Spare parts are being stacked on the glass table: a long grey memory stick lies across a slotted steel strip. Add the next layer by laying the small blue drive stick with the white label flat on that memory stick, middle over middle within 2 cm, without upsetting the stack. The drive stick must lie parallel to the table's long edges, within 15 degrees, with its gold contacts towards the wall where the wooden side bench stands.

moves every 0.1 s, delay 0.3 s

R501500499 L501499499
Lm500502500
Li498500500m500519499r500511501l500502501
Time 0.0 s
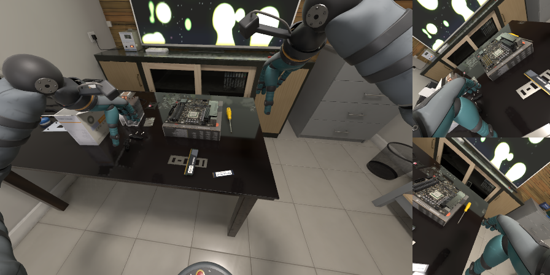C542 R543546340500600500512500599096t515488623i521606624m504606625r487607622l472604602e586529276 L440568332500600500488500401096t515512623i521394624m504394625r487393622l472396602e399558268

Li496500500m500544485r500542494l502524507
Li495500500m501556462r502564467l506554496
Lm502542456r503552448l507562468
Li498500500m502519468r502525453l504539454
hold
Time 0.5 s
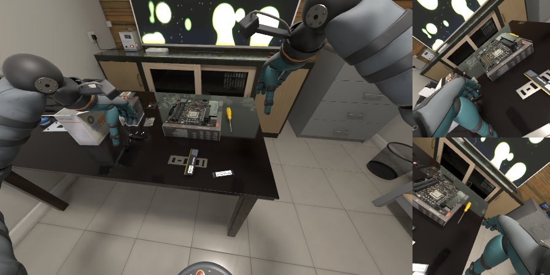C542 R543546340500600500512500599096t515488623i521606624m504606625r487607622l472604602e586529276 L440567332500600500488500401087t515512623i518395624m504426618r487421620l473410608e399558269

Lm501502493l500499483
Li500501500m500500495r500499497l501500495
L502500498500503500500t500494501i500506501l501500497
L505501498500508500500t500489501i500511501
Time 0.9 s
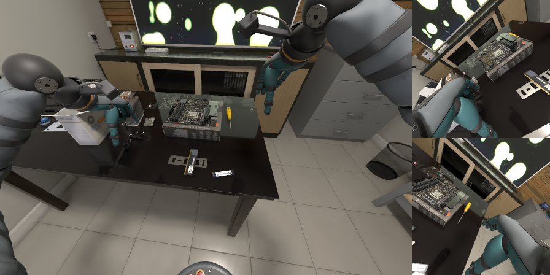C542 R543546340500600500512500599096t515488623i521606624m504606625r487607622l472604602e586529276 L440567332500600500488500401072t515512623i516395624m506456579r490460568l478461564e399558269

L510501498500513500500t500488501i499514499
L514502497500517499500t500489499i499514492
L518503496500518499500t500489493i500514485
L520503496500519499500t500487486i501512485
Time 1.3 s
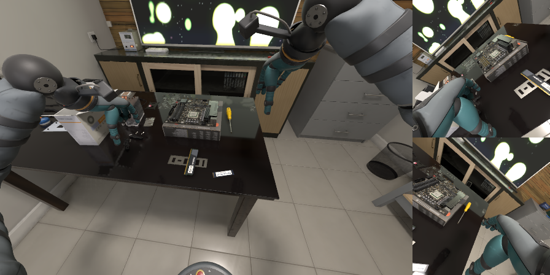C542 R543546340500600500512500599096t515488623i521606624m504606625r487607622l472604602e586529276 L441568331500600500480500402059t515504624i516404625m506456574r490460566l479461560e399558268

L522503496500519500500t501489484i502510490
L522504496500519500500t501491488i502510496
L523504495500519499500t501489494i500503499
L522505495500519499500t500492499i500502500
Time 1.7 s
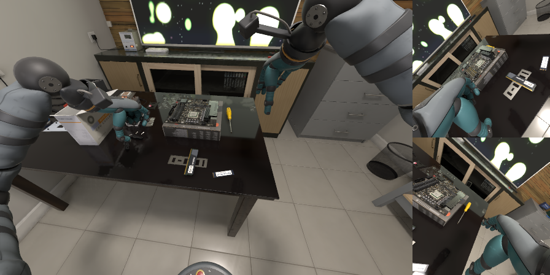C542 R543546340500600500512500599096t515488623i521606624m504606625r487607622l472604602e586529276 L449569330501600499453500412034t516488615i516422610m506456574r490460566l479461560e400560270

L522505496500518499500t500494499i501508498m500500499r500500499l500500498
L522504496499518500500t500501500i500503500m500501500r500501500l500500499
L522504496499519500500t500500499m500500501
L522505496500519499500i500499500m500500501
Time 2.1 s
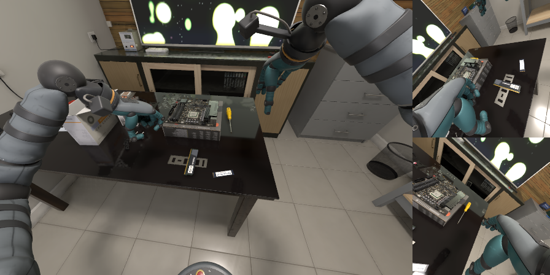C542 R543546340500600500512500599096t515488623i521606624m504606625r487607622l472604602e586529276 L459572329502600499430500429020t517477607i517428608m506456574r490460566l479461560e404563275

L522505496500519499500t500498500i500499500
L522505495499519500500i500499500r500499500
L522506495499518500500
L521506496500518500500
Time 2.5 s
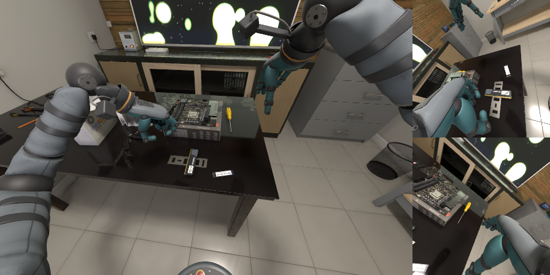C542 R543546340500600500512500599096t515488623i521606624m504606625r487607622l472604602e586529276 L468574328502600497412500452018t516477606i517432607m506457575r490460566l478461559e410565281

L521506496500519500500
L521506496499519500500
L521506496499518500500
L521507496500519499500
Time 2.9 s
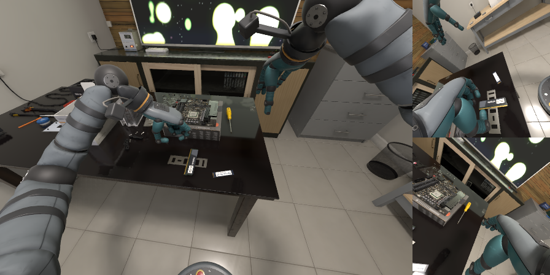C542 R543546340500600500512500599096t515488623i521606624m504606625r487607622l472604602e586529276 L478577326500600496402499479017t517476606i517431607m506457575r490460566l478461559e417567287

L521508496500519500500
L521508496499519500500
L521508496499518500500e519493510
L520508496500518500500e518491509
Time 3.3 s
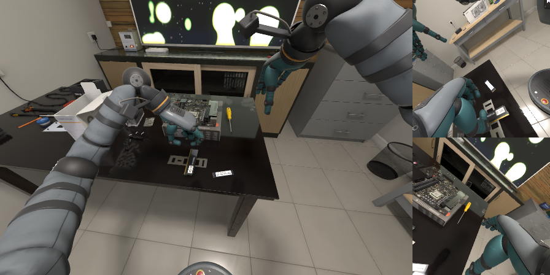C542 R543546340500600500512500599096t515488623i521606624m504606625r487607622l472604602e586528276 L486579325500600495400500505017t517476606i517431607m506457575r490460566l478461559e426568292

L520508496500519500500e522492509
L520510495499519500500e523491509
L519511496499518500500e525493508
L519511496500518500500e525491507
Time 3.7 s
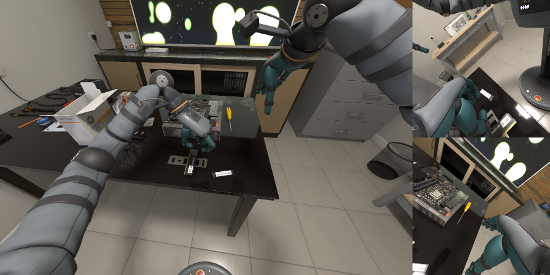C542 R543546340500600500512500599096t515488623i521606624m504606625r487607622l472604602e586528276 L496583324497600494407500537017t517476606i517431607m506457575r490460566l478461559e435566297

L518512496500519500500e527491506
L517512496500519500500e529492505
L517514496500519501500e530491503
L516515496500519501500e530488502
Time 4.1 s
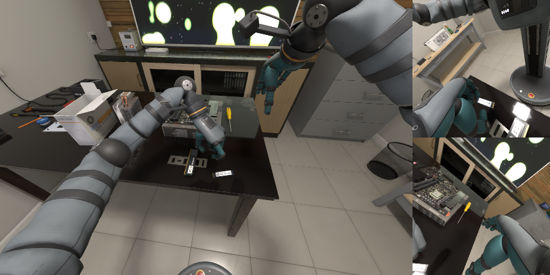C542 R543546340500600500512500599096t515488623i521606624m504606625r487607622l472604602e586528276 L504588322495600494419500559017t517476606i517431607m506457575r490460566l478461559e445562300

L514516496500518500500e529489501
L512517497500518500500e532491499
L510517497500519500500
L507517497500519500500
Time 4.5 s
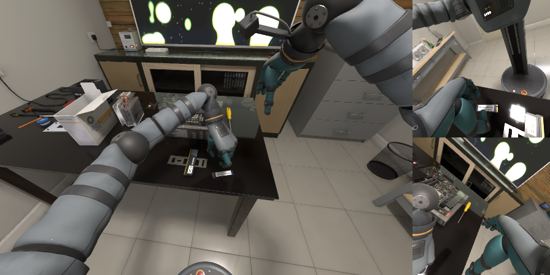C542 R543546340500600500512500599096t515488623i521606624m504606625r487607622l472604602e586529276 L512595321492600495443500582017t517476606i517431607m506457575r490460566l478461559e457558302

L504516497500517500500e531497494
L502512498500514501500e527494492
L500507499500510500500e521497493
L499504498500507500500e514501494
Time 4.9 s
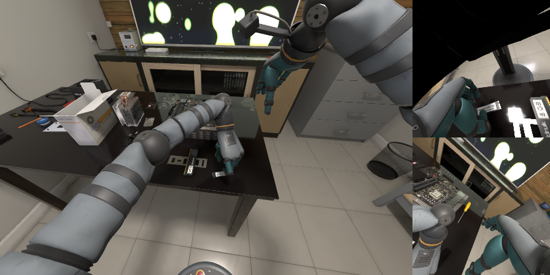C542 R543546340500600500512500599096t515488623i521606624m504606625r487607622l472604602e585528276 L516602321491600497465500594017t517476606i517431607m506457575r490460566l478461559e471556301

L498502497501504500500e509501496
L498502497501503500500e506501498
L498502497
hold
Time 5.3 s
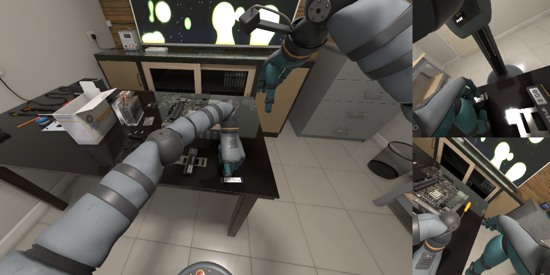C543 R542545340500600500513500599096t515488623i521606624m504606625r487607622l472604602e583528276 L516605322490599498482500598017t517476606i517431607m506457575r490460566l478461559e478554299

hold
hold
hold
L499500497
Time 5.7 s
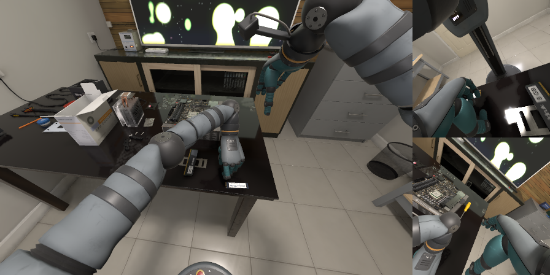C542 R543546340500600500512500599096t515488623i521606624m504606625r487607622l472604602e586529276 L517607321490599499484499599017t517476606i517431607m506457575r490460566l478461559e480555298

L503500493500502500500
L508500488500505500500
L515499482500508500500
L519499478500509500500
L517500480500508500500
L513500484500506500500
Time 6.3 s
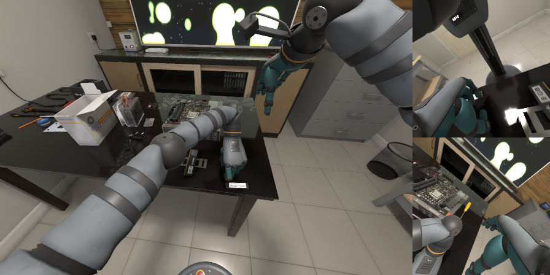C542 R543546339500600500512500599096t515488623i521606624m504606625r487607622l472604602e586529276 L519607319489599499487500599017t517476606i517431607m506457575r490460566l478461559e481556297

L509499488500504500500
L505499492500503499500
L502500494
L501500495500501500500
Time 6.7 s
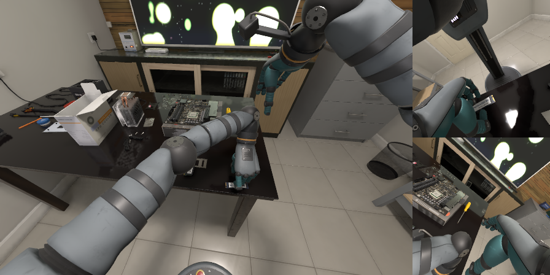C542 R543546340500600500512500599096t515488623i521606624m504606625r487607622l472604602e585529276 L527608312489599500499499600017t517476606i517431607m506457575r490460566l478461559e487556295

hold
hold
hold
hold
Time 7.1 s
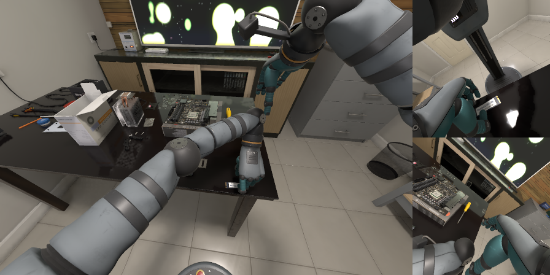C542 R543546340500600500512500599096t515488623i521606624m504606625r487607622l472604602e585529276 L529608309489599501502500600017t517476606i517431607m506457575r490460566l478461559e489556294

hold
L498505498
L498510498
L498513498
L498513498
L498510498
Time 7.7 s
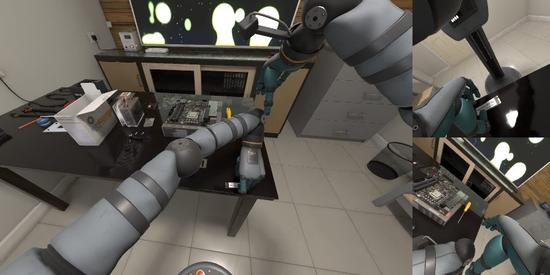C542 R543546340500600500512500599096t515488623i521606624m504606625r487607622l472604602e585529276 L530608309489599501503500600017t517476606i517431607m506457575r490460566l478461559e490556293

L498507498
L498504498
L498503497
hold
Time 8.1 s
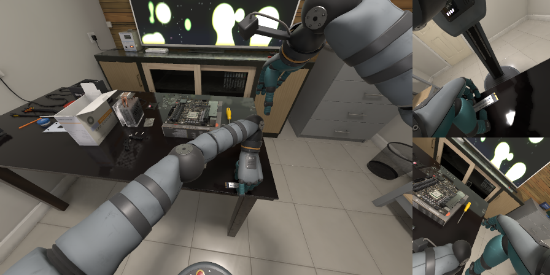C542 R543546340500600500512500599096t515488623i521606624m504606625r487607622l472604602e585529276 L530614310489599500503500600017t517476606i517431607m506457575r490460566l478461559e491559292

hold
Lt501498501i500502501
Lt501495501i500504501
Lt501495500
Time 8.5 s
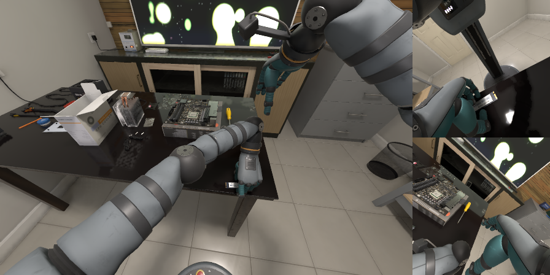C542 R543546340500600500512500599096t515488623i521606624m504606625r487607622l472604602e585529276 L530615310489599501503499600017t517476606i517431607m506457575r490460566l478461559e491560292

Li500505500
Li501505500
Lt500499500
Lt500498501i501504501
Lt500501500i500501500m500500499
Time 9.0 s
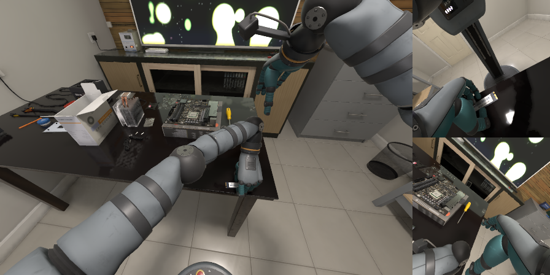C542 R543546340500600500512500599096t515488623i521606624m504606625r487607622l472604602e585529276 L530615310489599501503500600010t518471606i518436607m506457575r490460566l478461559e491560292

Lt500498499i500502499m500500497r500500498l501500499
Li500503498r500500497l501500497
Lt500496499i500504499m500500497
L498498498m500500497r500500497
L498495498m500500497r500500497l500500498
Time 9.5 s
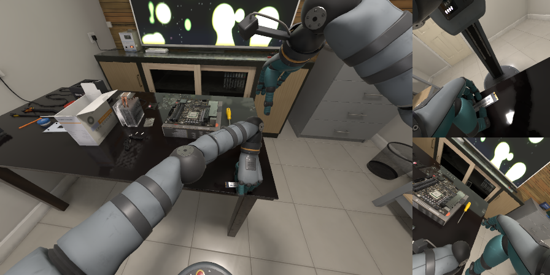C542 R543546340500600500512500599096t515488623i521606624m504606625r487607622l472604602e585529276 L530615309489599501503500600009t518471606i518438607m506457573r490460565l479461559e491560292

L498492498
L498490498m500500497r500500497l500500498
L498490498
L498490498m500500497r500499498l500499498
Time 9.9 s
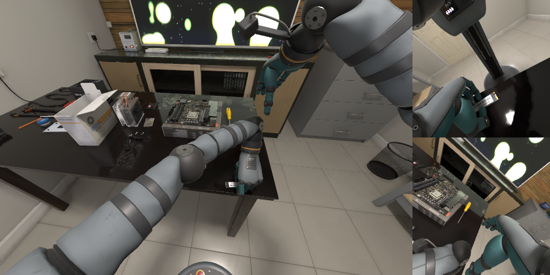C542 R543546340500600500512500599096t515488623i521606624m504606625r487607622l472604602e585529276 L530614309489599501503500600008t518470607i518437608m506456569r490460562l479460555e491559292

L497491498
L497491498
Lm500499499r500499499l500499499
hold
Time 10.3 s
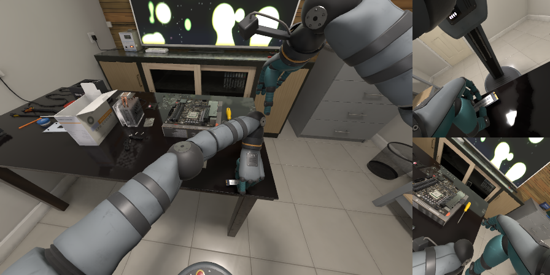C542 R543546340500600500512500599096t515488623i521606624m504606625r487607622l472604602e585529276 L530610310489599501503500600008t518470607i518437608m506456567r490460559l479460554e490558293

hold
hold
L497499498500495500500
L494498500500490500500
L491497502500486499500e479499512
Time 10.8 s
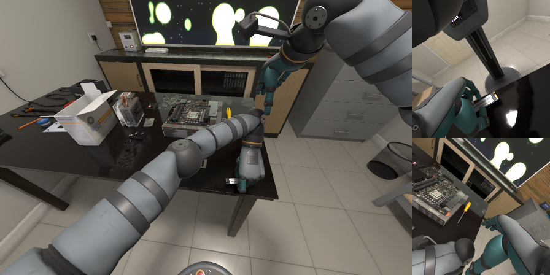C542 R543546340500600500512500599096t515488623i521606624m504606625r487607622l472604602e585529276 L530608310489599501503500600009t518470607i518437608m506456565r490458558l478459552e490557293

L490497503500483499500
L489497505500482500500
L488497505500482500500e476497509
L488497504500482500500e474496508
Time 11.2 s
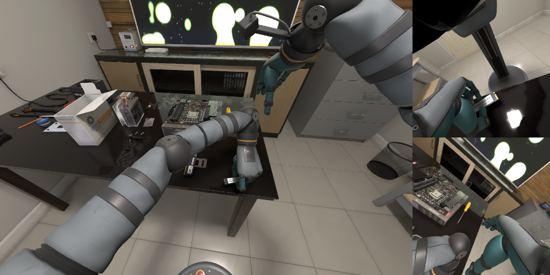C542 R543546340500600500512500599096t515488623i521606624m504606625r487607622l472604602e585529276 L527607311490599499486500599009t518470607i518437608m506456565r490458558l478459552e483556297

L488497505500482499500e472498506
L488498505500482499500
L488498505500482500500
L489498505500482500500
